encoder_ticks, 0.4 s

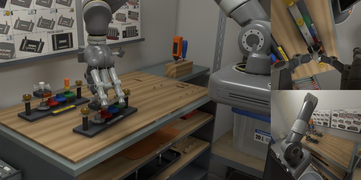R joints 7 42 54 107 -58 64 -106, 489 300 1011, -1 0 -100, -91 42 1, 28, tips 0 -27 158, 30 119 162, 0 24 160, -30 121 160. Torso joints 836. Base. Camera -183 1071 1375, 53 -79 -32, -82 -57 4
2123,2523,2664,3262,1386,2771,844,28,0,-27,158,30,119,162,0,24,160,-30,121,160,836,0,0,2048

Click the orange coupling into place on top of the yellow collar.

2175,2506,2677,3245,1406,2800,772,29,0,-28,158,30,124,157,0,25,160,-30,124,158,836,0,0,2048
